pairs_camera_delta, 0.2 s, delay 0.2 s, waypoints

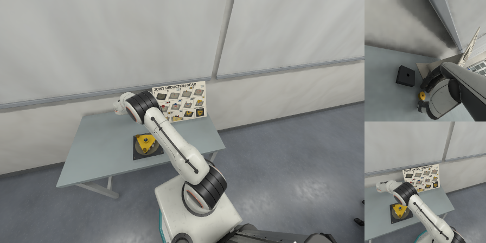R -259 -17 1024, 22 65 73, 65 -66 39, 34, tips 20 39 176, 34 94 178, 9 95 178, -14 57 94, -30 56 84. Camera 804, 0 -64 -77

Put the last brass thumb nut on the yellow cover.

position x=+1 y=+2 z=+1 rotation rx=-0.2 ry=-0.3 rz=-0.7 grip=-6 thumb thumb_x=+1 thumb_y=+3 thumb_z=+1 index index_x=+0 index_y=-6 index_z=+0 middle middle_x=+0 middle_y=-4 middle_z=+1 ring ring_x=+0 ring_y=-1 ring_z=+0 little little_x=+0 little_y=+0 little_z=+0
